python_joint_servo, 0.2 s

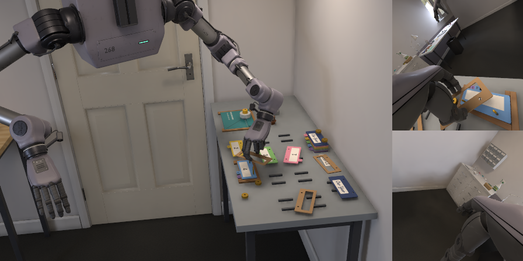R joints -49 58 135 5 -47 54, 304 -370 1028, 0 0 -100, 100 0 0, 96, tips 15 -12 123, 26 105 124, 5 106 125, -16 106 122, -40 102 103. L joints -27 45 108 77 -61 -75, 266 367 891, 1 0 -100, -28 96 0, 42, tips 15 -20 124, 23 -75 125, 5 -77 125, -12 -42 56, -28 -39 51. Torso joints 707. Base. Camera 1374 -513 1709, -78 45 -45, 53 84 -8
right.servo_j([-0.851, 1.006, 2.350, 0.085, -0.822, 0.946])
right.gripper.move(0.096)
right.move_thumb(0.015, -0.012, 0.123)
right.move_index(0.026, 0.105, 0.124)
right.move_middle(0.005, 0.106, 0.125)
right.move_ring(-0.016, 0.106, 0.122)
right.move_little(-0.040, 0.102, 0.103)
left.servo_j([-0.474, 0.789, 1.880, 1.352, -1.065, -1.311])
left.gripper.move(0.042)
left.move_thumb(0.015, -0.020, 0.124)
left.move_index(0.023, -0.075, 0.125)
left.move_middle(0.005, -0.077, 0.125)
left.move_ring(-0.012, -0.042, 0.056)
left.move_little(-0.028, -0.039, 0.051)
torso.move(0.707)
base.move(0.000, 0.000, 0.000)

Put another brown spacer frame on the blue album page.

left.servo_j([-0.402, 0.711, 1.873, 1.313, -1.333, -1.527])
left.gripper.move(0.027)
left.move_thumb(0.016, -0.033, 0.121)
left.move_index(0.023, -0.069, 0.124)
left.move_middle(0.005, -0.070, 0.123)
left.move_ring(-0.012, -0.042, 0.057)
left.move_little(-0.027, -0.039, 0.052)
